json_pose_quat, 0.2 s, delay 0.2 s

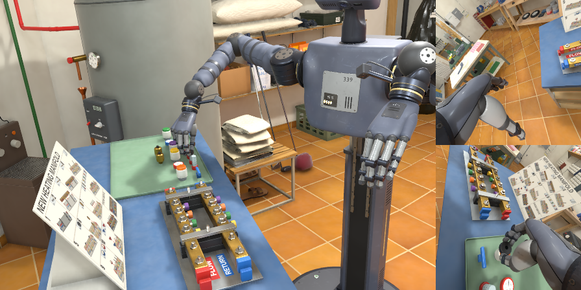R 362 -448 115, 3 1 -100, 94 34 3, 21, tips 15 28 124, 24 65 125, 6 64 125, -11 43 56, -22 42 51. L 500 300 307, 0 0 -100, -100 0 0, 96, tips 15 12 123, 21 -106 124, 4 -106 125, -13 -107 122, -28 -104 102. Base. Camera 1231 609 682, -64 -67 -38, -70 71 -8
{"right": {"position": [0.362, -0.448, 0.115], "rotation": [0.008, 0.572, 0.820, 0.012], "gripper": 0.021, "thumb": [0.015, 0.028, 0.124], "index": [0.024, 0.065, 0.125], "middle": [0.006, 0.064, 0.125], "ring": [-0.011, 0.043, 0.056], "little": [-0.022, 0.042, 0.051]}, "left": {"position": [0.500, 0.300, 0.307], "rotation": [0.000, -0.707, 0.707, 0.000], "gripper": 0.096, "thumb": [0.015, 0.012, 0.123], "index": [0.021, -0.106, 0.124], "middle": [0.004, -0.106, 0.125], "ring": [-0.013, -0.107, 0.122], "little": [-0.028, -0.104, 0.102]}, "base": [0.000, 0.000, 0.000]}

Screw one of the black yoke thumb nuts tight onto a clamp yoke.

{"right": {"position": [0.424, -0.364, 0.119], "rotation": [0.008, 0.446, 0.895, 0.014], "gripper": 0.007, "thumb": [0.015, 0.043, 0.120], "index": [0.023, 0.058, 0.123], "middle": [0.006, 0.057, 0.122], "little": [-0.021, 0.042, 0.051]}}
